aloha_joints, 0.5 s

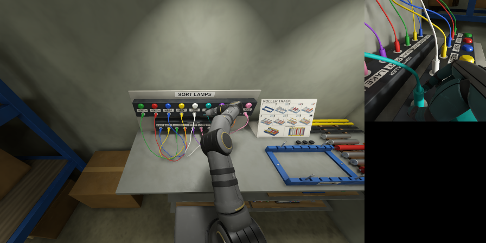R joints -17 58 -60 67 -74 -80 22, 673 -14 229, 73 3 -69, -5 100 -1, 15, tips 14 20 104, 13 60 105, 6 36 57. Torso joints 581. Base. Head 0 42. Camera 24 159 741, 75 0 -66, 0 -100 0
[-0.305, 1.019, -1.048, 1.178, -1.289, -1.404, 0.388, 0.19, 0.014, 0.020, 0.104, 0.013, 0.060, 0.105, 0.006, 0.036, 0.057, 0.581, 0.000, 0.000, 0.000, 0.001, 0.725]

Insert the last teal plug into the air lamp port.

[-0.414, 0.897, -1.144, 1.369, -1.338, -1.469, 0.346, 0.19, 0.013, 0.019, 0.104, 0.012, 0.059, 0.105, 0.005, 0.036, 0.062, 0.581, 0.000, 0.000, 0.000, 0.002, 0.725]
